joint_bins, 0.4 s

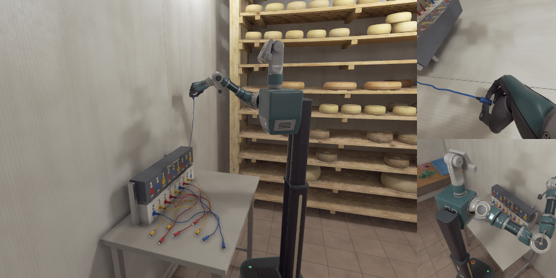R joints -39 77 72 112 81 -62 -48, 472 -493 563, 56 -51 -66, 72 68 9, 2, tips 18 34 106, 18 58 108, 7 45 65, -10 42 58, -22 41 52. Torso joints 868. Base. Camera 479 1237 733, -6 -96 -27, -100 7 -2

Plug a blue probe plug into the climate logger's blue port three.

147 124 151 141 144 92 100 0 128 128 128 128 128 128 128 128 128 128 128 128 128 128 128 128 128 128 128
